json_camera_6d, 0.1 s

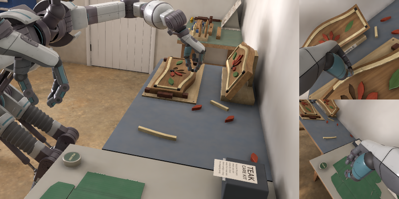R -258 -5 741, -6 89 44, 97 -5 23, 19, tips 21 39 153, 33 78 155, 9 78 155. L 220 -160 1552, -5 90 44, -94 -18 27, 1, tips 21 -43 153, 24 -73 155, 9 -55 83. Camera 609, 6 -90 -44
{"right": {"position": [-0.258, -0.005, 0.741], "rotation": [-0.230, -0.445, 0.866, 0.971, -0.047, 0.233], "gripper": 0.019, "thumb": [0.021, 0.039, 0.153], "index": [0.033, 0.078, 0.155], "middle": [0.009, 0.078, 0.155]}, "left": {"position": [0.220, -0.160, 1.552], "rotation": [-0.324, 0.400, -0.858, -0.945, -0.183, 0.271], "gripper": 0.001, "thumb": [0.021, -0.043, 0.153], "index": [0.024, -0.073, 0.155], "middle": [0.009, -0.055, 0.083]}}

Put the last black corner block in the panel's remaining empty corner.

{"right": {"position": [-0.258, -0.004, 0.741], "rotation": [-0.230, -0.444, 0.866, 0.971, -0.046, 0.234], "gripper": 0.019, "thumb": [0.021, 0.039, 0.153], "index": [0.034, 0.077, 0.154], "middle": [0.009, 0.077, 0.154]}, "left": {"position": [0.217, -0.188, 1.608], "rotation": [-0.281, 0.405, -0.870, -0.958, -0.176, 0.227], "gripper": 0.000, "thumb": [0.022, -0.048, 0.152], "index": [0.025, -0.067, 0.153], "middle": [0.009, -0.055, 0.082]}}
